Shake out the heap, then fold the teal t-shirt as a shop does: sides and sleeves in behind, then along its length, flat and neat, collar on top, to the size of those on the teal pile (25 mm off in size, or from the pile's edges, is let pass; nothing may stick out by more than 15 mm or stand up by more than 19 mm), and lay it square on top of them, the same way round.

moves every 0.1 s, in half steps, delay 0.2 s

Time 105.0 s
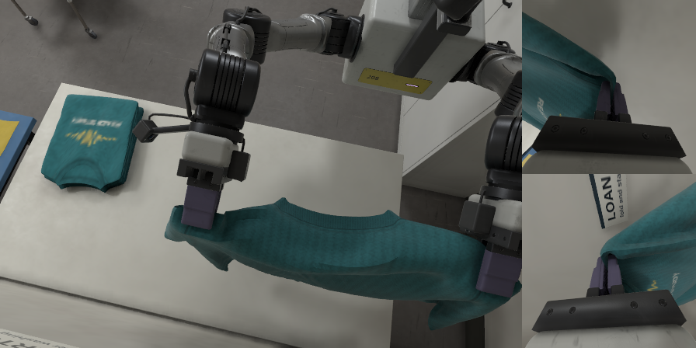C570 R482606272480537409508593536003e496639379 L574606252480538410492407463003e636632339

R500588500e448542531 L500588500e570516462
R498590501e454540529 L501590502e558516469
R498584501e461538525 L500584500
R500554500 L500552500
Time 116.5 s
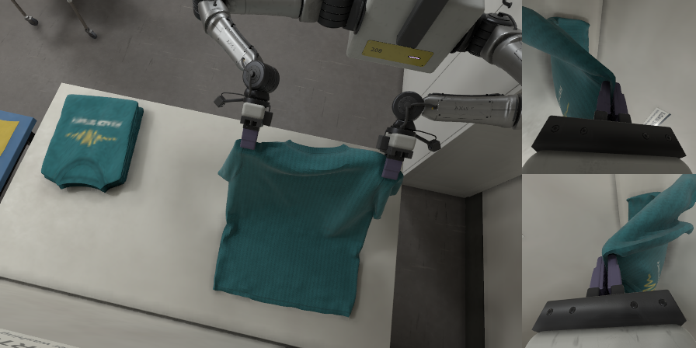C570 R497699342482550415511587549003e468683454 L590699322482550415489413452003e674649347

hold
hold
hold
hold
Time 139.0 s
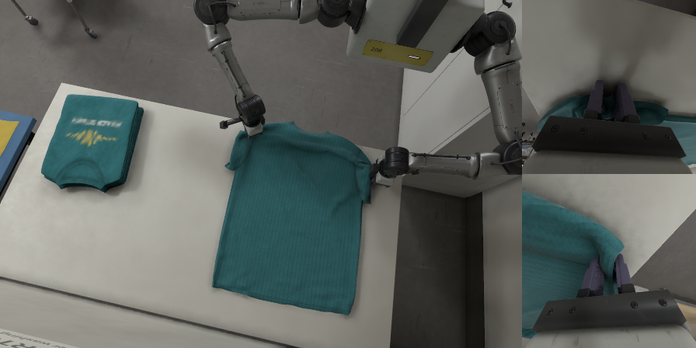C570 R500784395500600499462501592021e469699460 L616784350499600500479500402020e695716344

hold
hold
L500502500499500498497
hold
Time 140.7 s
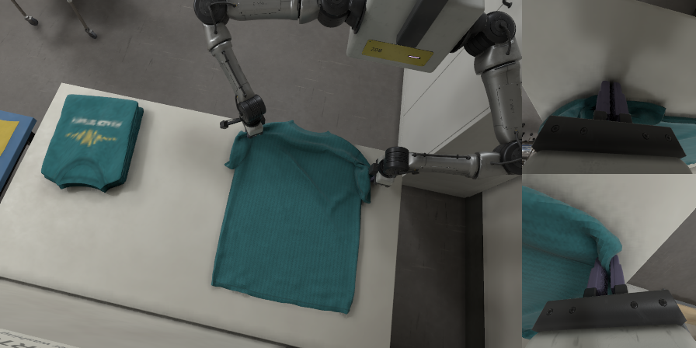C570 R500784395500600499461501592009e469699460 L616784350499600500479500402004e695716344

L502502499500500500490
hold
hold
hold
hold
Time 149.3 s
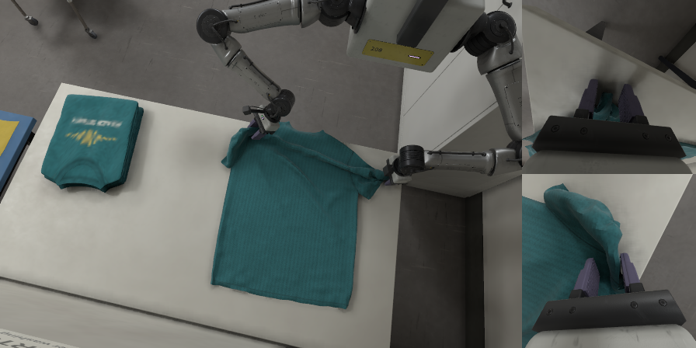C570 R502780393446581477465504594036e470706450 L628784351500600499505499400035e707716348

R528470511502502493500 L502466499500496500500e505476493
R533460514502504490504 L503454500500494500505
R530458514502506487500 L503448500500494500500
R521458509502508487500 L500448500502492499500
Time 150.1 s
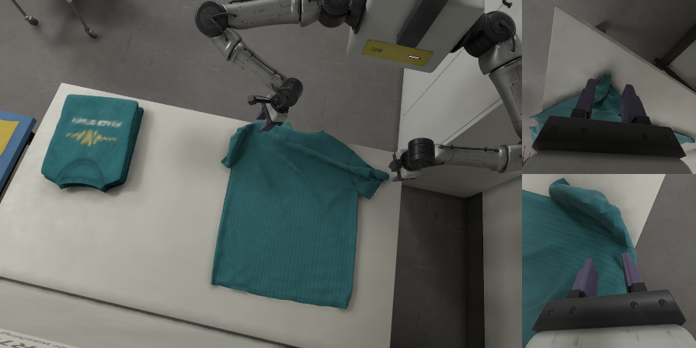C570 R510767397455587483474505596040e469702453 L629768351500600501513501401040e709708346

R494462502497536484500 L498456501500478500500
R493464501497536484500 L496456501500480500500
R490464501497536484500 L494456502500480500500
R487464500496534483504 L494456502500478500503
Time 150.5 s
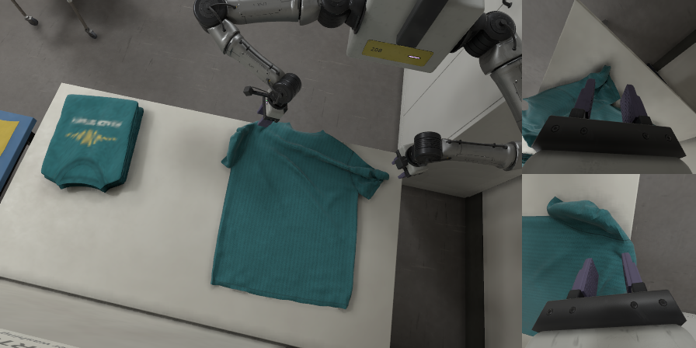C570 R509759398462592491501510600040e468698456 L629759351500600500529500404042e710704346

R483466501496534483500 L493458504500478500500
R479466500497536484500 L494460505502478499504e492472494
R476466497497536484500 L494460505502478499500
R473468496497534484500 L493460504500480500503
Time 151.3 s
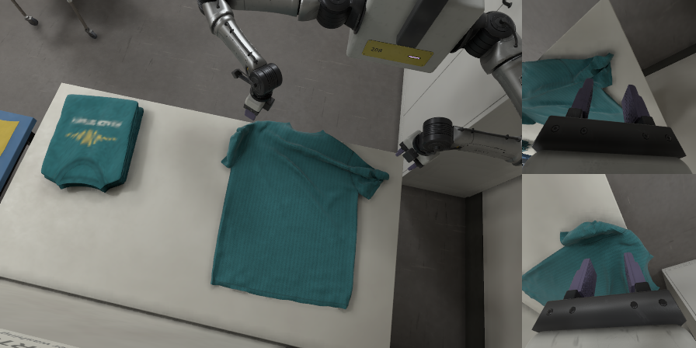C570 R501744397484599501552508585046e469691468 L626741353500600501558501418047e707695344

R451474492497532487500 L491470505500482500500
R455480494498528488500 L491474505500484500505
R466486494498520491500 L494482505500488500500
R478492495498512494500 L496490501500492500500
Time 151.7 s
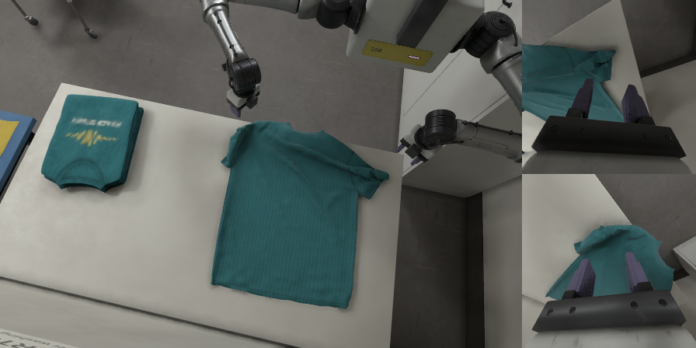C570 R491738396495600501572503569050e469689474 L624733354500600500569500428047e705691343

R489496499 L498496501
L500498500500500500505
L500500500500500500497
hold
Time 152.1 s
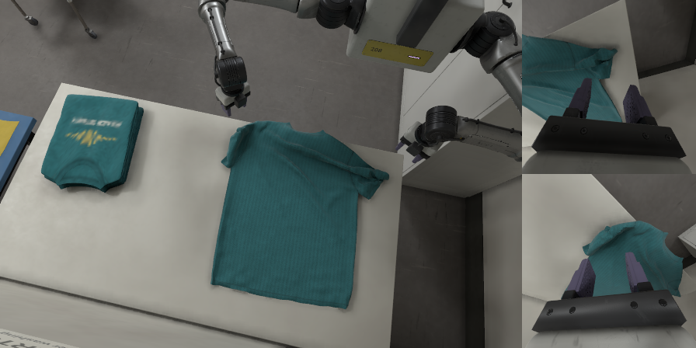C570 R486736395500600500579500561050e470688475 L622731354500600500574501433052e703689342

hold
L500500500500500500507
hold
hold
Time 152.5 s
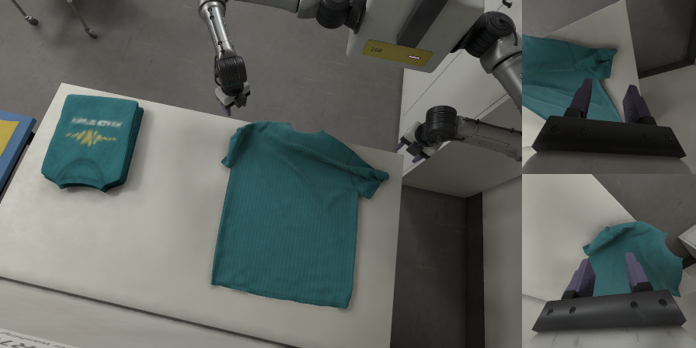C570 R486736395500600500579500561050e470688475 L622731354500600500574501433049e703689342

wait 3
B504500500
B515500500
B530500500
B544500500
B554500500
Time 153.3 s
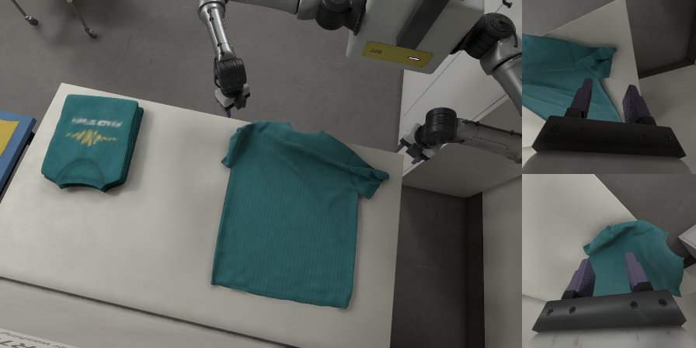C570 R485736392500600500579500561050e469688473 L622731352500600501574501433050e703689340

B559500500
B558500500
B551500500
B541500500
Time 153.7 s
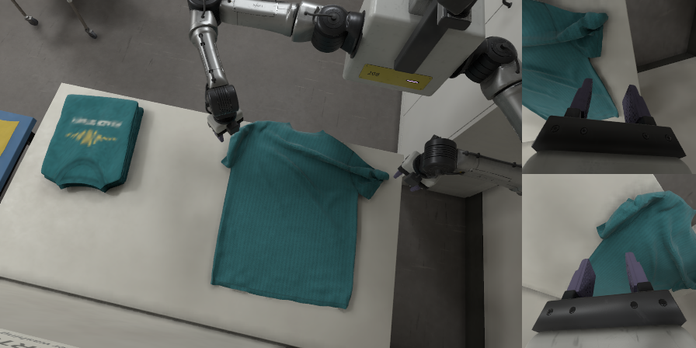C570 R481736372500600500579500561050e465688452 L617731331500600500574500433050e698689319

B528500500
B512500500
B501500496
B498500489
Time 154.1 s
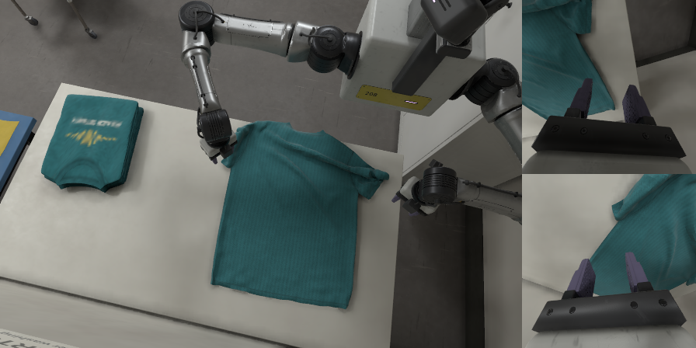C570 R476735352500600500579500561050e461688434 L613730312500600500574500433050e694689301

B499500481
R499498496 B500500472
B501500464
B501500456
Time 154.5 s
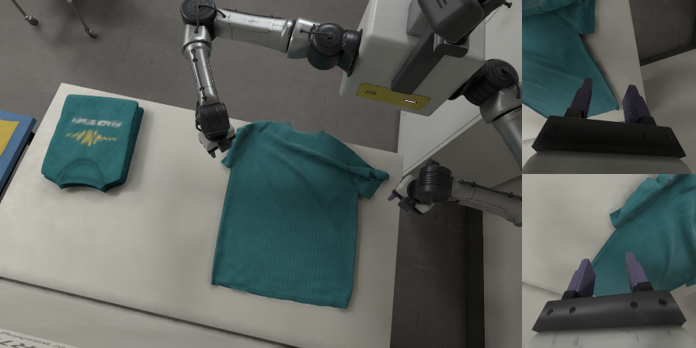C570 R474736359500600500581500558050e461688438 L610731313500600500571501430050e691689299

B500500449
B500500443
B500500437
B501500431
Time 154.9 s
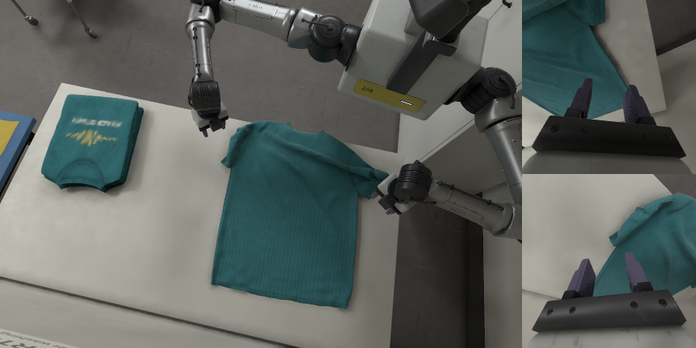C570 R468736378500600500589500546050e466688457 L596731314500600500561501421050e676689290

B500500426
B500500422
B500500419
B500500418
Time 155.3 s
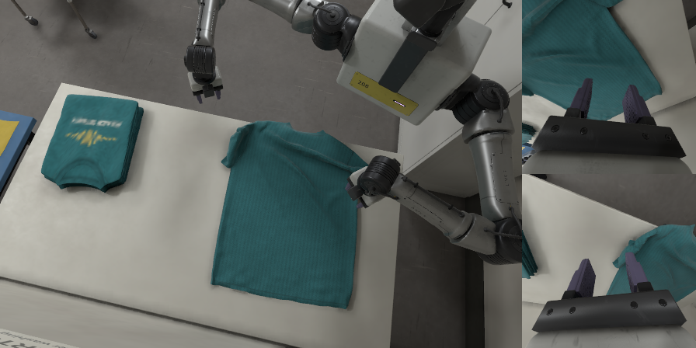C570 R464735409500600500596500527050e477688485 L575731320500600500543500410050e650689279

B500500416
B500500416
B500500417
B500500418
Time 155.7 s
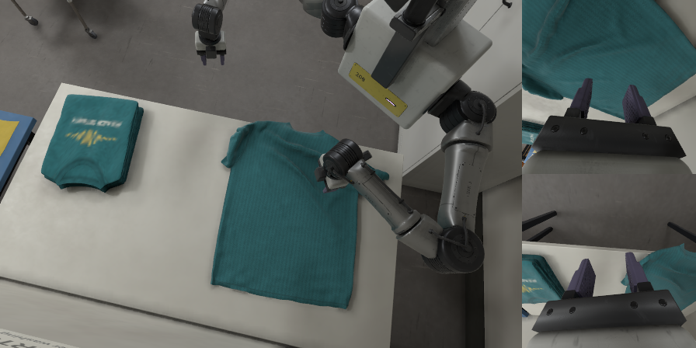C570 R467736445500600500600500502050e499688516 L554731332500600501520501402050e616689274

B500500420
B500500423
B500500427
B500500432
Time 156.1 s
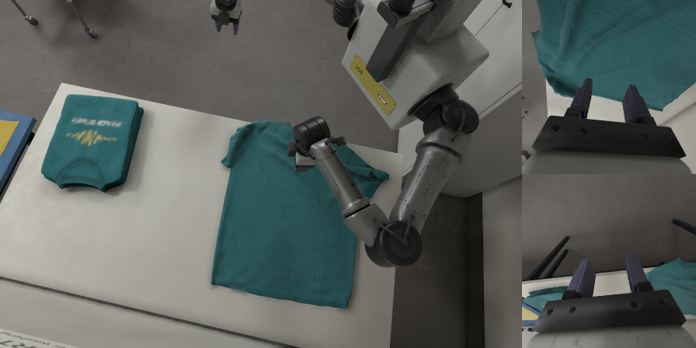C570 R478736475500600500598500481050e528688540 L538731346500600501499501400050e582689277

B500500437
B500500444
B500500450
B500500458
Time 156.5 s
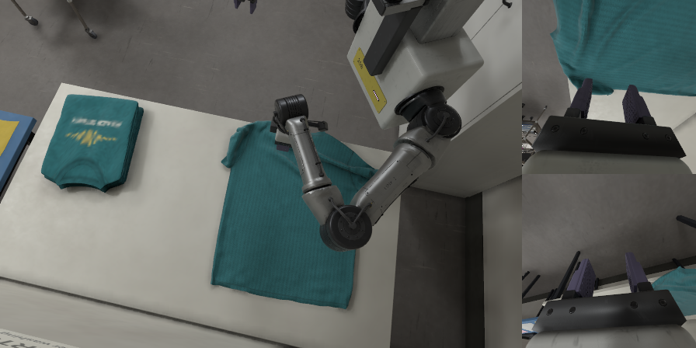C570 R495736504500600500591500459050e555688555 L525731365500600500476501403050e555689286

B500500465
B500500474
B500500481
B500500490
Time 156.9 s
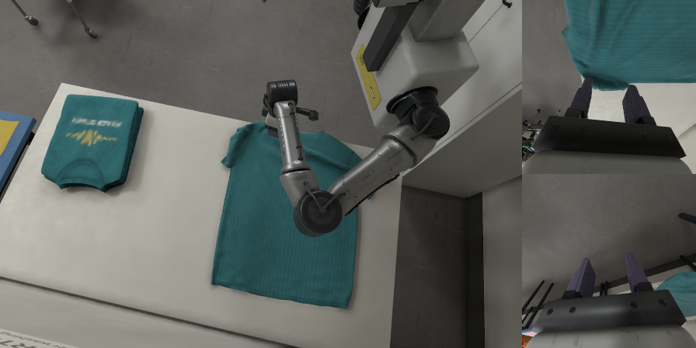C570 R507736518500600500586500449050e574688561 L519731375500600500465501406050e539689295

hold
hold
hold
R500510500e500510500 L500510500e500510500
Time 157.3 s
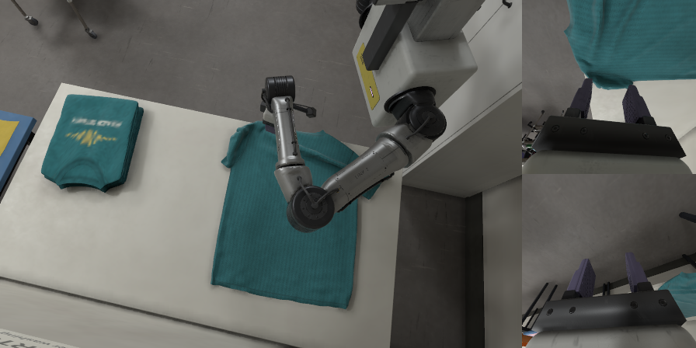C570 R510736520500600500585500447050e580688563 L518731378500600500462500407050e535689298

R500526500e500526500 L500526500e500526500
R500542500e500540500 L500542500e500542500
R500550500e500544500 L500550500e500548500
R500552500e500544500 L500552500e500548500
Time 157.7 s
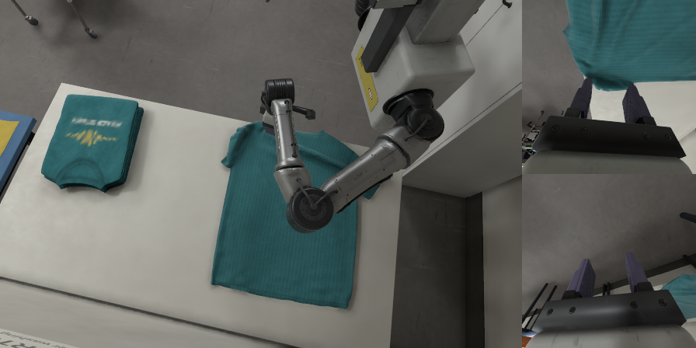C570 R510739520500600500585500447050e579690563 L518734378500600500462501407050e535692298

R500548500e500542500 L500548500e500544500
R500542500e500540500 L500542500e500542500
R500530500e500540500 L500532500e500536500
R500514500e501530502 Le500522500
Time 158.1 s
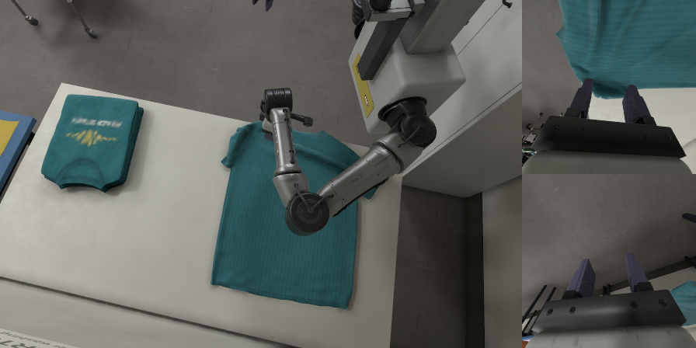C570 R510750520500600500585500447050e579700563 L518745378500600500462501407050e535702298

L500502500
R500500500
hold
hold
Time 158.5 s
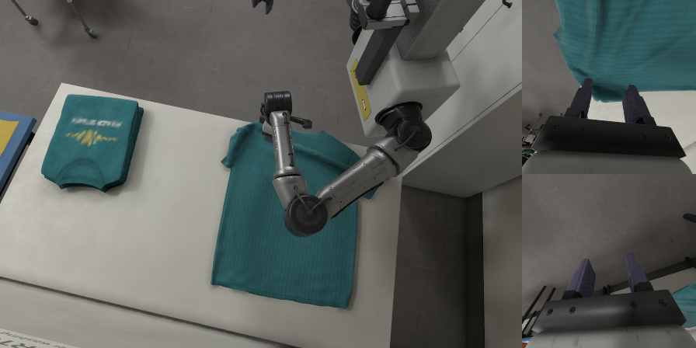C570 R510753520500600500585500447050e580706563 L518748378500600500462500407050e535707298

R494498484500498500500 L498500491500496500500
R486496462500496500500 L493498480500492500500
R476492431500494500500 L486496462500486500500
R469490408500492500500 L483494449500480500500
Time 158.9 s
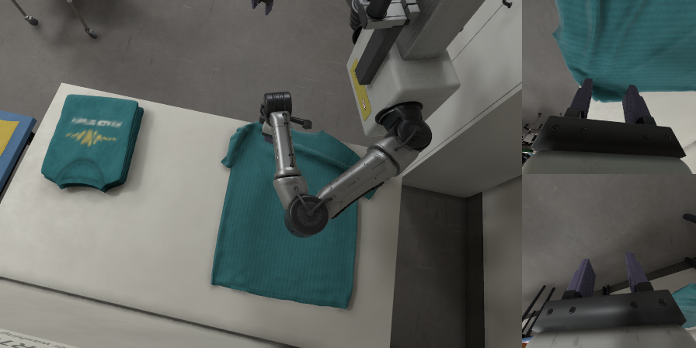C570 R509753518500600500585500448050e579706562 L518748377500600500464501407050e535707297

R467490399500490500500 L480494443500476500500
R467492402500490500500 L479496442500476500500
R469492405500490500500 L479496444500478500500
R469492405500490500500 L480496446500478500500
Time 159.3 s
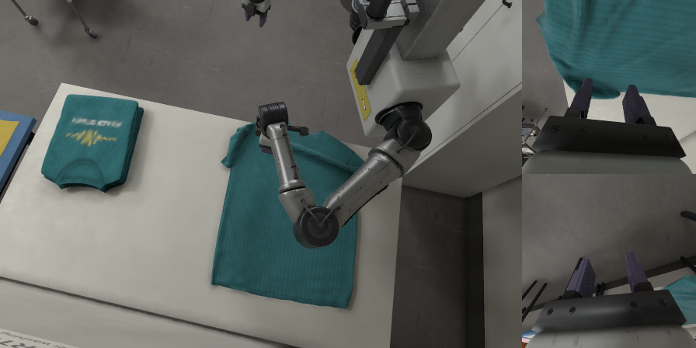C570 R503751499500600500588500453050e562709558 L514747366500600501478501402050e541707290

R470494410500490500500e415506449 L480498446498478501500
R472496411500490500500 L479498444498478501500
R474496414498490501500 L479498444500478500500
R475498416497490500500 L480500443500476500500
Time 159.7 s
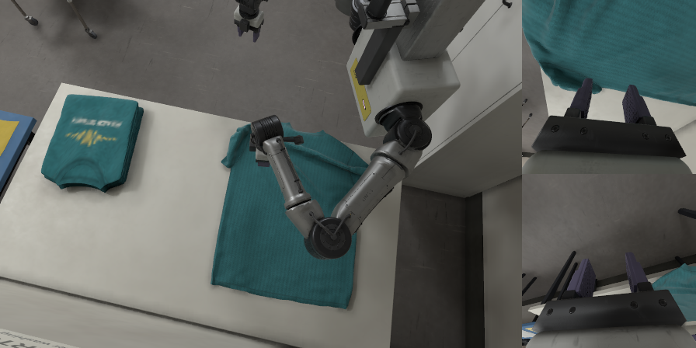C570 R496749479500600501591500460050e543712548 L510746354500600500495500400050e548707283

R475498419499490498500 L482500445499476498500
R478498422500490500500 L480500446499478498500
R479498426501488502500 L477498446500478500500e523494481
R482500429500490500500 L479500444498476501500e524494482
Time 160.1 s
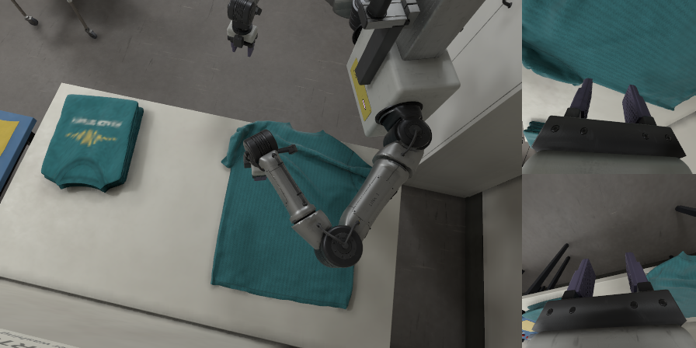C570 R491749461500600500594500466050e528714536 L506746342501600500512500401050e555707278

R483500433500490500500 L480500446498478501500e521498485
R484500438500490500500 L480500446500478500500e520502486
R486498441498490501500 L477500446500478500500e518500490
R486500444498490501500 L477500446498478501500e516498491
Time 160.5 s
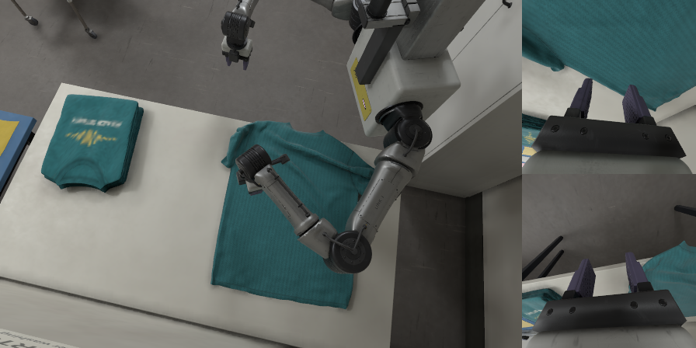C570 R487748447500600501597500474050e517714523 L501746331500600500528500404050e559706275

R487502448500492500500 L479502447498478501500e512500492
R490502448500492500500 L477502446500478500500e512500495
R491504450500492500500 L477504446500478500500
R491506450500494500500e481498456 L477506446500478500500
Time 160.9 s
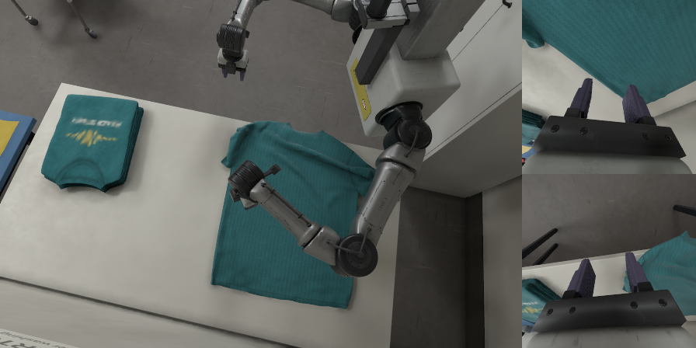C570 R484749435500600500598500480050e511715512 L496746319500600500544500410050e563706273

R493508451500494500500e483498459 L479510447498478501500
R494510453498494501503e485502458 L477512446498478501500
R495512454500492500500e486504459 L477514446500478500500
R495512454500492500500 L477516446500480500500
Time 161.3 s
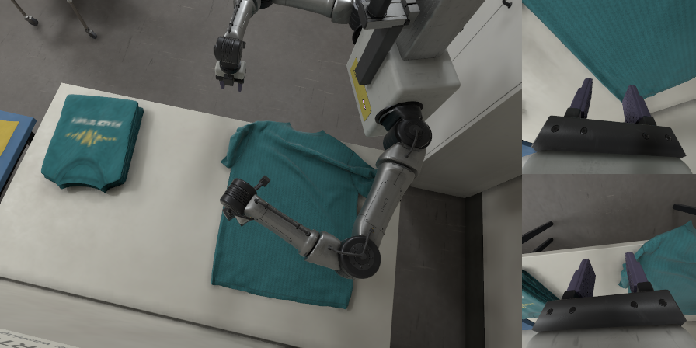C570 R482750424500600500599500485050e507715502 L492748307500600500558500418050e565706272

R495514457500494500500 L477518449500480500500
R496516459498494501497 L477518449498478501500
R497518460498492501500 L476520447498478501500
R500518460500492500500 L476522447500478500500
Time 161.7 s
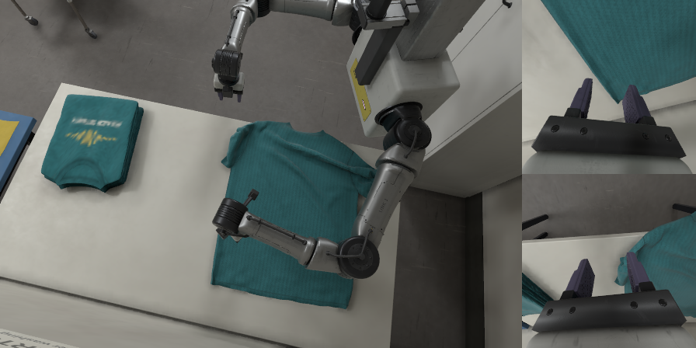C570 R481752416500600500599500490053e504716493 L487751297501600500568500427050e565708272

R502520462500494500500 L476522447500478500500
R501522465500494500500 L477524446498478501500
R502522469500492500500 L476524447498480501500e487500509
R504522471500492500500 L477526449500480500500
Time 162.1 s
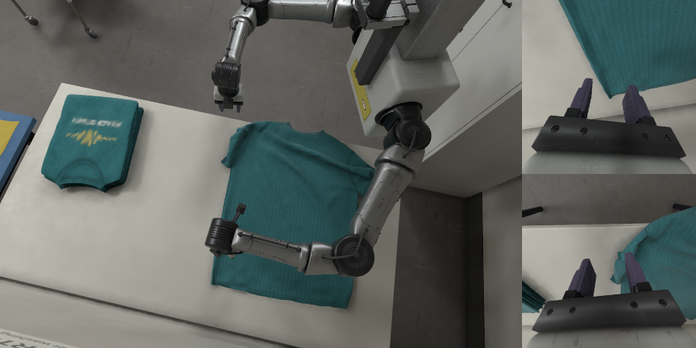C570 R481757406500600500600500496048e502718485 L481756284501600500581500441050e563710273

R505524472500494500500 L476524447500478500500
R506524474500494500503 L476528447498478501500
R507522481500494500500 L478526453498480501500
R507518486498494501500 L482522460498484501500
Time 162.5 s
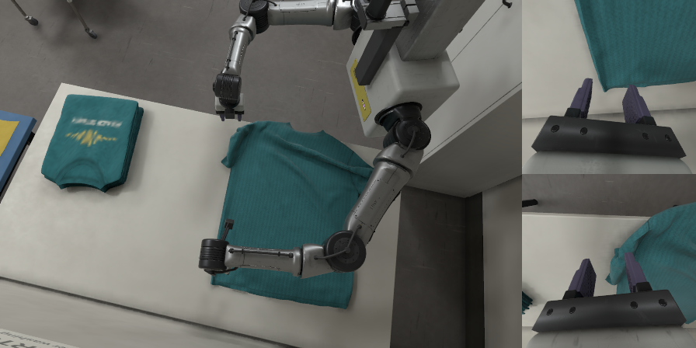C570 R482762400500600500600500501048e502721479 L476761273501600500589499455050e558711275

R505514490 L487516472500488500500
R503510495500498500495 L490510485500494500500
L496504493
L499500498498498501500
